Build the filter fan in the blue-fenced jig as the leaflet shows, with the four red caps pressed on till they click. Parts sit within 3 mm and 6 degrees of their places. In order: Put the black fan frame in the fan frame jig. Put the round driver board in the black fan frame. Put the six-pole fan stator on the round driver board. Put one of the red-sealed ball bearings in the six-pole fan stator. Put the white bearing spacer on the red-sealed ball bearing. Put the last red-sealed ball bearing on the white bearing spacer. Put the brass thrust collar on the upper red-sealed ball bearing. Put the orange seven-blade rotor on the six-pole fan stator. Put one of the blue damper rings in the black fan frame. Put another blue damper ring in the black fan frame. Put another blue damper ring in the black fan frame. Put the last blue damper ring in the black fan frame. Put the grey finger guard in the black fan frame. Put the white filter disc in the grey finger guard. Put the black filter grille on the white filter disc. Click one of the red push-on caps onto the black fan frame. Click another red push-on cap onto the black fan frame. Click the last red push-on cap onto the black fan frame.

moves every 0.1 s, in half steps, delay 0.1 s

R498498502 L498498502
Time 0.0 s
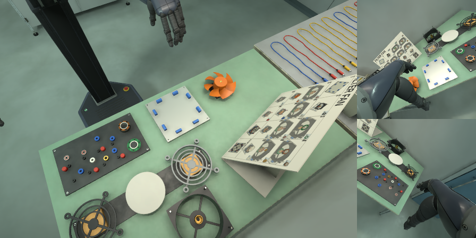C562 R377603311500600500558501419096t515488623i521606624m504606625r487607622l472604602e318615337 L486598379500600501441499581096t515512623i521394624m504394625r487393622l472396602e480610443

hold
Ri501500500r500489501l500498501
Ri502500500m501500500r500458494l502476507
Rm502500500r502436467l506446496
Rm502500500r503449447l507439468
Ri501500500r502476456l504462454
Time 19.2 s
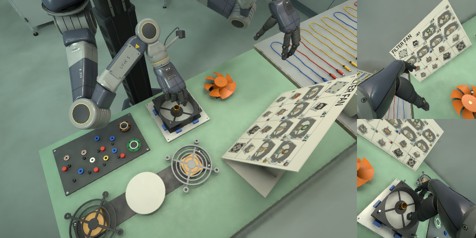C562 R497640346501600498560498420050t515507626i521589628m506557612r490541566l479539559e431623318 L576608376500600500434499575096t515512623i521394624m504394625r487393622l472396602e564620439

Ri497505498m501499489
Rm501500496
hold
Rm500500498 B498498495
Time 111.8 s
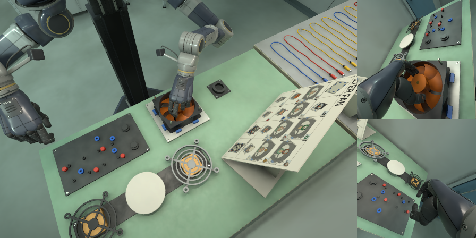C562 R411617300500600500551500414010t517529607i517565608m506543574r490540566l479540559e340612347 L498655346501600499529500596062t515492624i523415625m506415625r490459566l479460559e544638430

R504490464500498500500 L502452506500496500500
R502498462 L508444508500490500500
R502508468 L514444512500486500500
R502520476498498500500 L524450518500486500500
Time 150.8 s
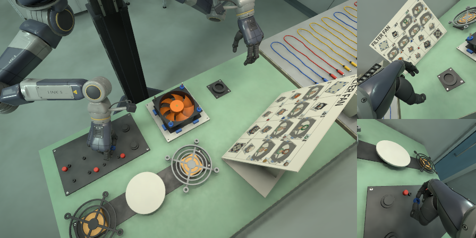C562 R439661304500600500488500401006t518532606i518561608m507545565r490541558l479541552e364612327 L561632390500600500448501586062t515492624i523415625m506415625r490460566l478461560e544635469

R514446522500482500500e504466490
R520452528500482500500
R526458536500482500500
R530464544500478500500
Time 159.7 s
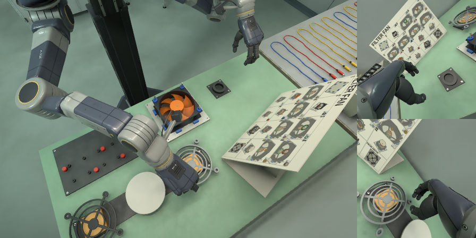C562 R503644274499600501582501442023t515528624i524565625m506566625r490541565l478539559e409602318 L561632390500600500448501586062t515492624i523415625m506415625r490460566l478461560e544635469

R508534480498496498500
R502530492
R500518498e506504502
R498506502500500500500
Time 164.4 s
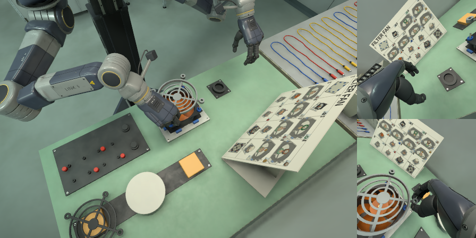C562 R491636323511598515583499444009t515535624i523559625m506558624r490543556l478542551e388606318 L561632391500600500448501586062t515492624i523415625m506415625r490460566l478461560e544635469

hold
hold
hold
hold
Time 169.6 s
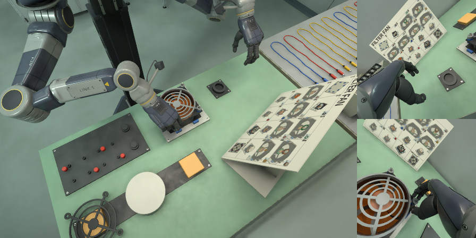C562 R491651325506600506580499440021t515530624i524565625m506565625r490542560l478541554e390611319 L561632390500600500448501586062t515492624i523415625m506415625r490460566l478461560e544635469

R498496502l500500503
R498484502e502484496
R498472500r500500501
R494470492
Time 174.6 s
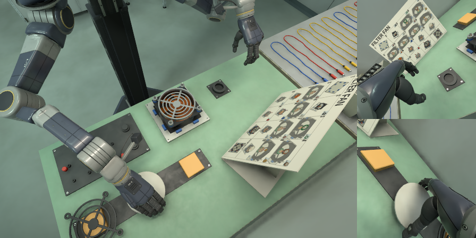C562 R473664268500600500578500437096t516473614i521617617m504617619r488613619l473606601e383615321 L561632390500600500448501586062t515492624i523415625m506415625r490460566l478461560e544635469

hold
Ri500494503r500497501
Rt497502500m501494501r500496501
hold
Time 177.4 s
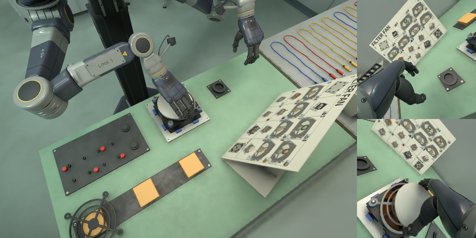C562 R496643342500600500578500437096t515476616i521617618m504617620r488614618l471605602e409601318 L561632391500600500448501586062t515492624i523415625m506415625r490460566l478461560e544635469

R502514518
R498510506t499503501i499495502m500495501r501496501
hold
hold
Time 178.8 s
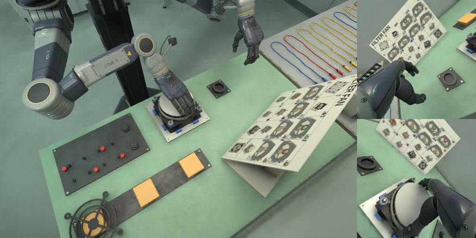C562 R497648347501600500578500437096t515477616i521618618m504618620r488614618l471605602e411605319 L561632391500600500448501586062t515492624i523415625m506415625r490460566l478461560e544635469

Rt499499499i500501499m500501499r500501500l500501499
Rt501497498i500502498m500502498r500502499l500502498
Rt497497498i500503498m500503498r500503498l500504497
Rt499495497i500504497m500504497r500504497l500506496
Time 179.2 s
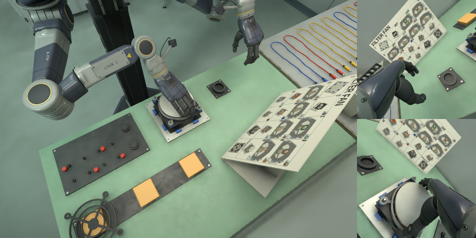C562 R497649347501600501578500437096t515475615i521620616m504620619r488616617l472604602e411606319 L561632391500600500448501586062t515492624i523415625m506415625r490460566l478461560e544635469

Rt500496497i500504496m500505495r500506495l500511491
Rt501498499i500502498m500503497r500506495l499513489
Rt501500500m500501498l499510491
Ri500499500m500499500
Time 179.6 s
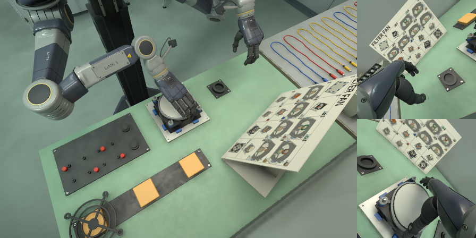C562 R498649347501600501578500437096t515470612i521624612m504624614r488622612l472613596e411606319 L561632390500600500448501586062t515492624i523415625m506415625r490460566l478461560e544635469

hold
hold
hold
R498482502
R498464502e504474496
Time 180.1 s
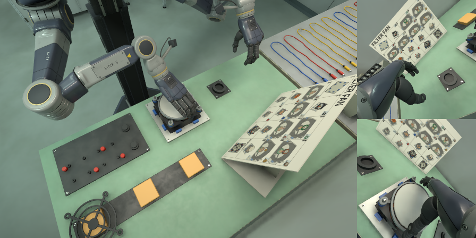C562 R498649347501600501578500437096t515470613i521623613m504624614r488624611l472618591e411606319 L561632390500600500448501586062t515492624i523415625m506415625r490460566l478461560e544635469

R496458502
R496460500
R498476500
hold
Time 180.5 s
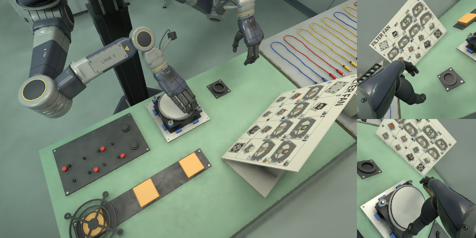C562 R497641347501600501578500437096t515470613i521623613m504624614r488624611l471618591e412601318 L561632391500600500448501586062t515492624i523415625m506415625r490460566l478461560e544635469

hold
Ri500500501
Rt500502502i499498503m500492502r500498501
Rt501506505i497493506m500463503r499476506l500493506
Rt501511508i495487509m501433484r500436496l502463515
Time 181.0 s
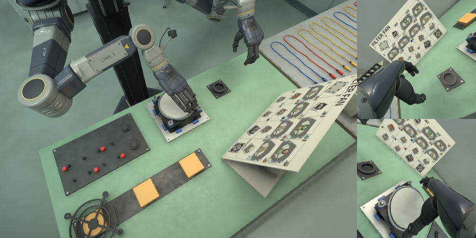C562 R498640347501600501578500437096t515471613i521623613m504622614r488624611l471618591e412600318 L561632390500600500448501586062t515492624i523415625m506415625r490460566l478461560e544635469

Rt500514508i495485508m502434465r502425470l506430499
Rt501512505m502459460r503445454l507431466
Rt500507503l505460454
Rl502490469
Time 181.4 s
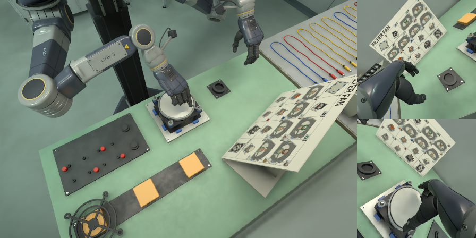C562 R498640347501600501578500437076t516485622i516605624m505548585r489545587l477549592e412600318 L561632390500600500448501586062t515492624i523415625m506415625r490460566l478461560e544635469

Rt499501500m500499496r500499496
Rr500500498l500501497
R496498498t500505502i500496501r500500495l500500498
R486494488t500514502i500488501
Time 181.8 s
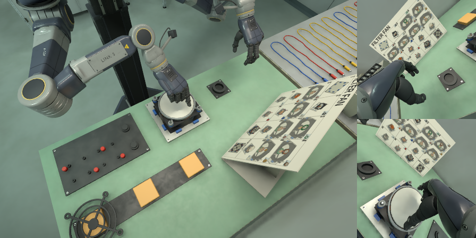C562 R498640347501600501578500437071t515487623i515602625m506544575r490540571l479539561e412600318 L561632390500600500448501586062t515492624i523415625m506415625r490460566l478461560e544635469

R476492474498502500500t500515501
R460492454498504500500i500494498
R446494436500506500500i500494490e420504492
R440496426500506498500t500501497i500490484e412502498
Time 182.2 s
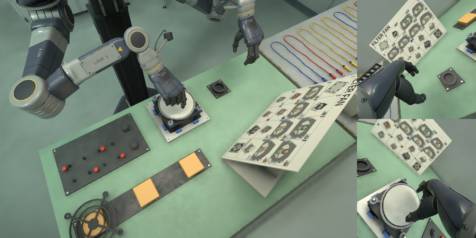C562 R493639341501600500577499436048t515504626i515590626m506544574r490540566l478539560e405601317 L561632391500600500448501586062t515492624i523415625m506415625r490460566l478461560e544635469

R436496420498508500500t500506493i500490484e408504502
R434496420500508500500t501511484i501492490e414506510
R436496420500508500500t500510484i500497496e416508514
R434498418498508500500t500508490i500501500e422510520
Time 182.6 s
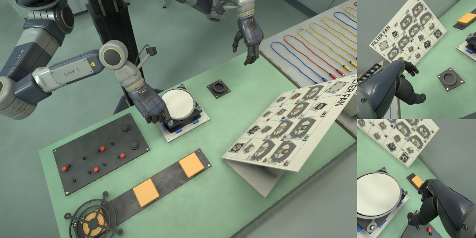C562 R479638323501600500573499432035t516511618i516577608m506544574r490540566l478539560e385601318 L561632390500600500448501586062t515492624i523415625m506415625r490460566l478461560e544635469

R434498418498510500500t499500501i501497500m500500499r500500499l501500499e430510522
R436500420498510500500t500501499i500499500m501500500r501500500l501500500e438506522
R436500420498510500500t500500499r500501500e446506522
R434498418498510500500t500503497i500498499m500500498r500501498l500501499e450506524
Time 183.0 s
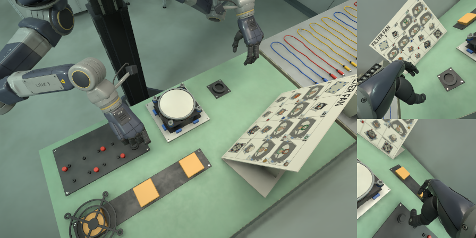C562 R465638305501600499568498427028t516516610i517575608m506544573r490540566l479539559e369603322 L561632390500600500448501586062t515492624i523415625m506415625r490460566l478461560e544635469

R436500420500510498500m500500497r500500497l500500497e456508524
R436504420500510500500i500501500m500500501r500500501l500500501e466506520
R436506420498510500500i500502500r500500502e472508518
R436510420498510500500r500500502l500500502e476508516
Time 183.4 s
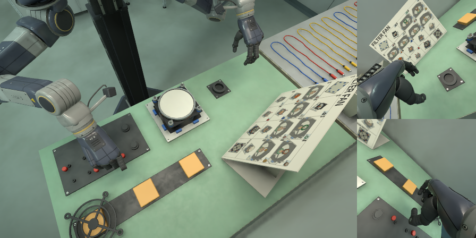C562 R451639286502600499562498422025t516519607i517573607m506544572r490540564l479539558e359605328 L561632390500600500448501586062t515492624i523415625m506415625r490460566l478461560e544635469

R436514422498508500500e484508512
R440518426498508500500e488510510
R446522432498508500500e496514506
R454526442498506500500e500516504
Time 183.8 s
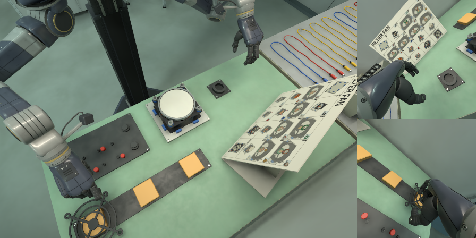C562 R439641271502600498558497418025t516519607i517575607m507544574r490540566l479539560e355607331 L561632390500600500448501586062t515492624i523415625m506415625r490460566l478461560e544635469

R460532452498506500500e500514504
R468538464
R476540474498504500500
R486536486
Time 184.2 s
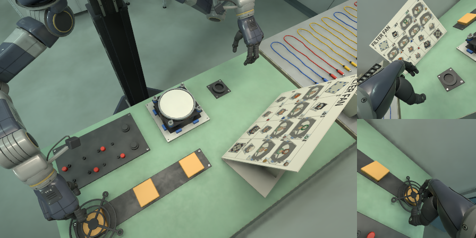C562 R428649257502600497554497416025t516519607i517575607m507544574r490540566l479539560e355610332 L561632390500600500448501586062t515492624i523415625m506415625r490460566l478461560e544635469

R494528494
R498516498500502500500
hold
hold
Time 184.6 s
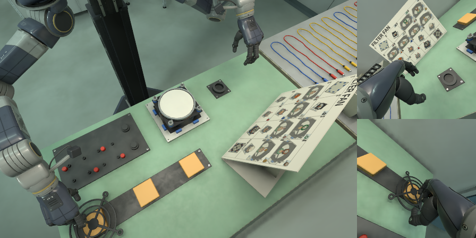C562 R426656254502600497552497415025t516519607i517575607m507544574r490540566l479539560e355614332 L561632390500600500448501586062t515492624i523415625m506415625r490460566l478461560e544635469

hold
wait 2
R500498504
hold
hold
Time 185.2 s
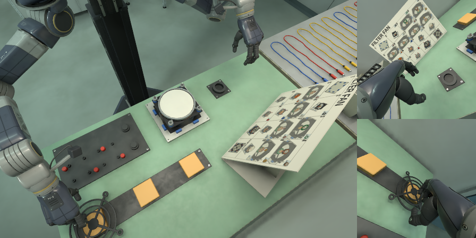C562 R427656255502600497552497415025t516519607i517575607m507544574r490540566l479539560e355614332 L561632390500600500448501586062t515492624i523415625m506415625r490460566l478461560e544635469

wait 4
R500518502
R502536502
R502542502e504518504
R500536500e502514504
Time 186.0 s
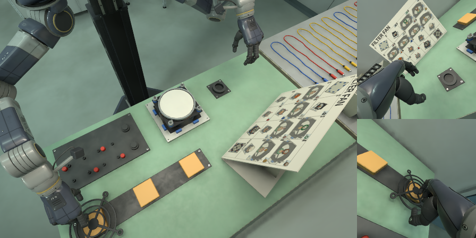C562 R427659255502600497552497415025t516519607i517575607m507544574r490540566l479539560e356616333 L561632390500600500448501586062t515492624i523415625m506415625r490460566l478461560e544635469

R498522500e504510502
R500508502t501504500i500496501e502504502
R500502502i501490501
R500502502i500495501
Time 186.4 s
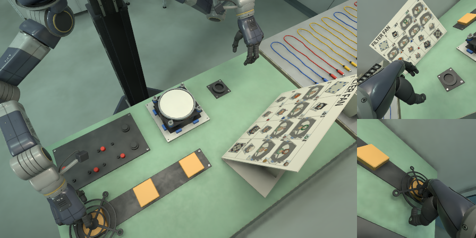C562 R427665255502600497552497415025t516520607i517575607m507544574r490540566l479539560e356618333 L561632390500600500448501586062t515492624i523415625m506415625r490460566l478461560e544635469

Rt500498500i500500499
Rt500502498i500498498m500500499r500500499l500500499
Rt500504498i501495498m500500497r500500497l501500497
Rt500502499i500497499
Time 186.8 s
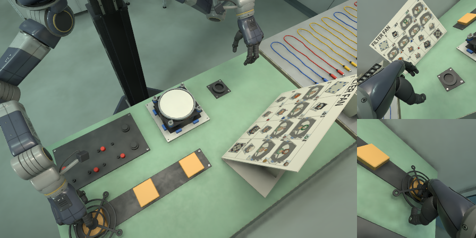C562 R427666255502600497552497415022t516521607i517571607m507544574r490540566l479539559e356618333 L561632390500600500448501586062t515492624i523415625m506415625r490460566l478461560e544635469

Rt500504499i501495499m500500497r500500497l501500497
Ri501494499m500500497r500500497
Rt500505498i501493498m500500497l500501498
R500494502t500506499m500500497r500500497l500501498
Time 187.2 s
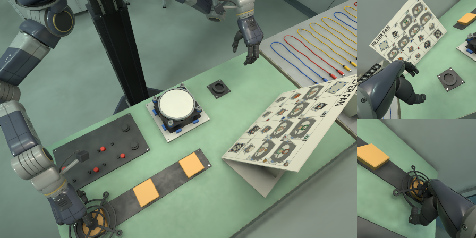C562 R427666255502600497552497415021t517521607i517571607m507544570r490540562l479539556e356618334 L561632390500600500448501586062t515492624i523415625m506415625r490460566l478461560e544635469

R500484502
R500466504t500507498i501491497m500500497r500501497l500501498
R502450508t500508497m500500497l500501498
R508444516
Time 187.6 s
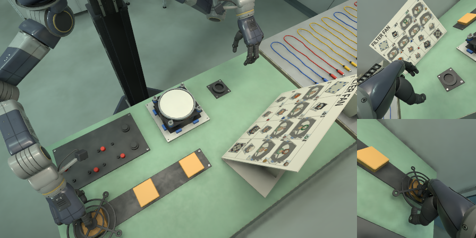C562 R427663255502600497552497415021t517521607i517571608m507544567r491540560l479540554e356617333 L561632390500600500448501586062t515492624i523415625m506415625r490460566l478461560e544635469

R514448526m500501498r499501498l500501498e492474496
R522454538e490474498
R528458550
R536462562
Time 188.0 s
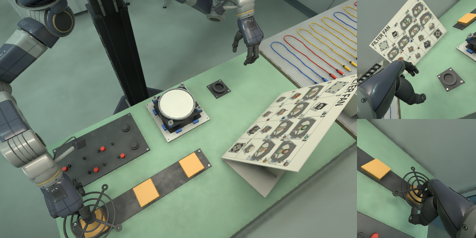C562 R430651260502600497552496415021t517522607i517571608m507545564r490542557l478542551e354611332 L561632390500600500448501586062t515492624i523415625m506415625r490460566l478461560e544635469

R544468572i502490496m500500499r500501499
R550474582500500498500e508490492
R554478588e512486488
R554484590e520490484
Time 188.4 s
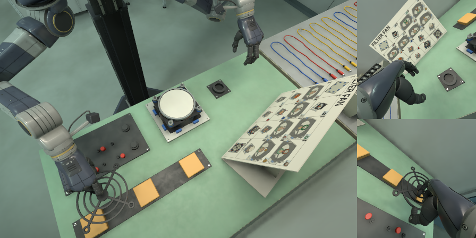C562 R440644276502600496552496414021t517522607i517571608m507545563r490542556l478542551e354609332 L561632390500600500448501586062t515492624i523415625m506415625r490460566l478461560e544635469

R554488590e528494480
R554492590e538494476
R554496588e548492472
R554498588
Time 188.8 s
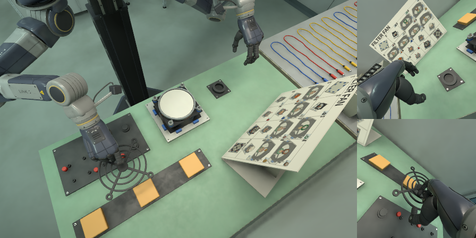C562 R452641296502600496552496414021t517522607i517571608m507545563r490543556l478542551e360607328 L561632390500600500448501586062t515492624i523415625m506415625r490460566l478461560e544635469

R554498590
R554498592
R554500590e586490472
R554500590e594488476
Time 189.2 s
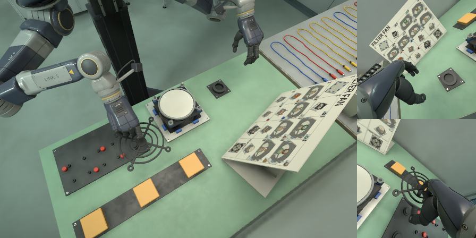C562 R465641315502600496552496414021t517522607i517571608m507545563r490543556l478542551e374607321 L561632390500600500448501586062t515492624i523415625m506415625r490460566l478461560e544635469

R554500590e606492484
R554500590e612494492
R552502588
R550502586e612496512
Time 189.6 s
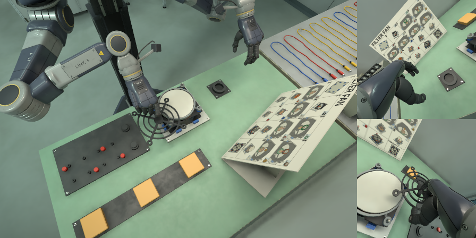C562 R477641335502600496552496414021t517522607i517571608m507545563r490543556l478542551e397605317 L561632390500600500448501586062t515492624i523415625m506415625r490460566l478461560e544635469

R548504584502498502500e602470514
R540504570e582446514
R530504552e562460516
R516510532500500498500e536490512
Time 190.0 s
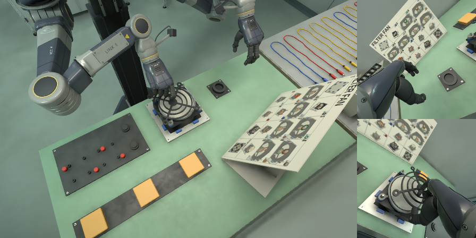C562 R487642351501600497552497415021t517522607i517571608m507545563r490543556l478542551e420598320 L561632390500600500448501586062t515492624i523415625m506415625r490460566l478461560e544635469

R504514514e514504506
R500508504
hold
hold
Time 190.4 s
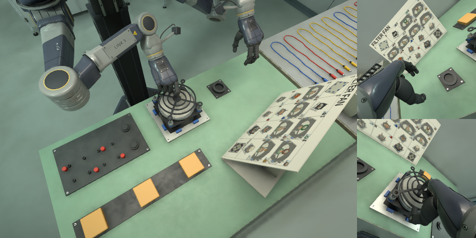C562 R491645357502600497552496415021t517522607i517571608m507545563r490543556l478542551e425597322 L561632390500600500448501586062t515492624i523415625m506415625r490460566l478461560e544635469

hold
hold
R496500500
R494500498
hold
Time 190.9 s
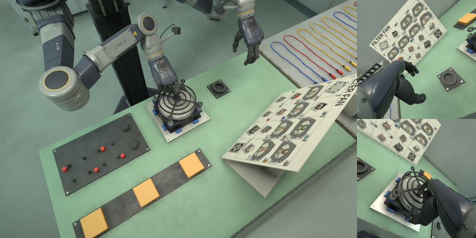C562 R491645357502600497552496415021t517522607i517571608m507545563r490543556l478542551e425597322 L561632391500600500448501586062t515492624i523415625m506415625r490460566l478461560e544635469

hold
hold
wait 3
R498504500504498498500
R496508502508498494500
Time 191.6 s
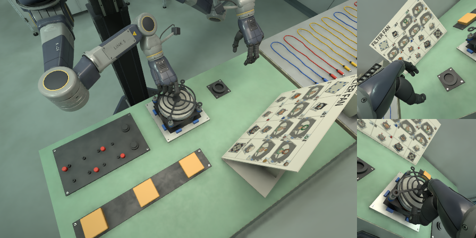C562 R490645357502600497552496415021t517522607i517571608m507545563r490543556l478542551e425597322 L561632390500600500448501586062t515492624i523415625m506415625r490460566l478461560e544635469

R496508502506498494500
R496508500504498496500
R496512500
R498514502
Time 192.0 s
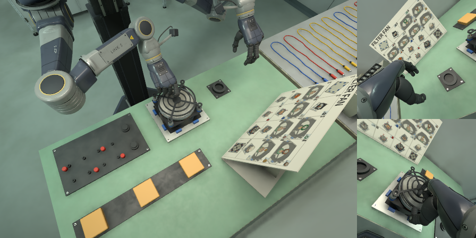C562 R490646357505600501553498415021t517522607i517571608m507545563r490543556l478542551e421600321 L561632390500600500448501586062t515492624i523415625m506415625r490460566l478461560e544635469

R498516502
R498518500t500506499i501492497
R496512500t500502500i500497499
Rt500499500i500501500
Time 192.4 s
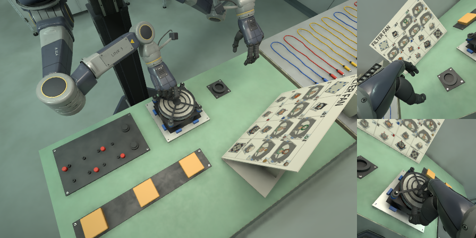C562 R490651357505600502554499416021t516522607i517571608m507545563r490543556l478542551e421602321 L561632391500600500448501586062t515492624i523415625m506415625r490460566l478461560e544635469

Rt500498500i500502500
R498502500t500497500i500503500
Rt500498500
Ri500503500m500499502r500499502l500499501
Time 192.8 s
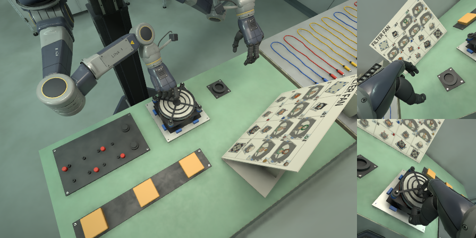C562 R490651357505600502554499416024t516520607i517573608m507545563r490543556l478542551e420603321 L561632390500600500448501586062t515492624i523415625m506415625r490460566l478461560e544635469

hold
hold
Ri499501500l500500501
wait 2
R498488500i500501500
